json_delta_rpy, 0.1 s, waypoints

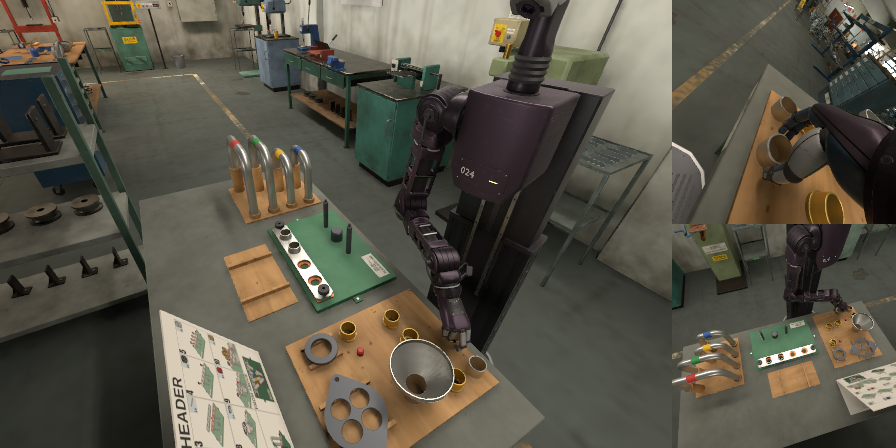R 244 105 32, 0 0 -100, 45 89 0, 48, tips 13 8 105, 20 69 106, 5 68 105, -9 34 55, -18 33 50. Base. Camera 785 266 741, -53 -60 -60, -76 65 1

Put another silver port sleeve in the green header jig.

{"arm": {"position": {"x": 0.7, "y": -0.4, "z": -4.8}, "grip": 0.51, "thumb": {"thumb_x": 0.0, "thumb_y": 2.3, "thumb_z": 0.0}, "index": {"index_x": 0.0, "index_y": -4.0, "index_z": 0.0}, "middle": {"middle_x": 0.0, "middle_y": -5.0, "middle_z": 0.0}, "ring": {"ring_x": -0.1, "ring_y": -0.1, "ring_z": -0.5}, "little": {"little_x": 0.7, "little_y": -0.1, "little_z": -0.9}}, "base": {"forward": 0.1, "left": -0.1, "turn_left": 0.0}}
